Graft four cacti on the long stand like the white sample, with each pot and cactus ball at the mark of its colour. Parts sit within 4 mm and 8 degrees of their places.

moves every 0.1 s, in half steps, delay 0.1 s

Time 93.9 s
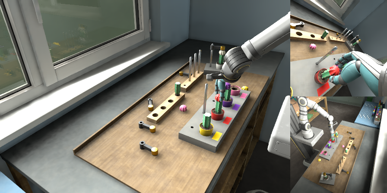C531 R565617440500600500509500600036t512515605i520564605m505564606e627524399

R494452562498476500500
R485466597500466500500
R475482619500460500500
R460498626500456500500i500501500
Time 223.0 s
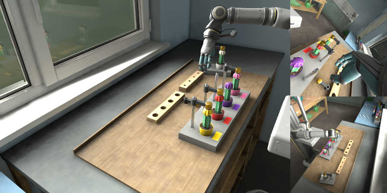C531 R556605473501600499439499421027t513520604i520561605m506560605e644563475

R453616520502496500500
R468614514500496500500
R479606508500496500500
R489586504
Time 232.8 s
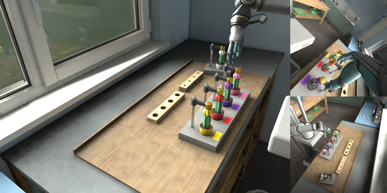C531 R582589460504600497442500419070t513498605i520580606m505581605e667557467

done
